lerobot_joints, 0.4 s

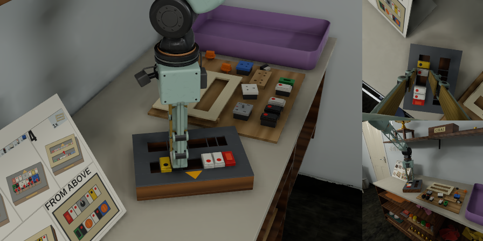R joints -9 59 72 0 49 -22, 984 149 88, 1 0 -100, 52 -85 1, 45. Torso joints 176. Base. Camera 614 936 758, 35 -75 -56, -91 -41 -1
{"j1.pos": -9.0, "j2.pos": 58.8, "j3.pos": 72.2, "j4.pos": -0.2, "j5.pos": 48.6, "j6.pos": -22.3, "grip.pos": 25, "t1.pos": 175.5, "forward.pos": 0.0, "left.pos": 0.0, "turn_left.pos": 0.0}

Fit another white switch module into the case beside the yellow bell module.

{"j1.pos": -9.0, "j2.pos": 59.4, "j3.pos": 72.3, "j4.pos": -0.2, "j5.pos": 47.9, "j6.pos": -22.3, "grip.pos": 20, "t1.pos": 175.5, "forward.pos": 0.0, "left.pos": 0.2, "turn_left.pos": 0.0}
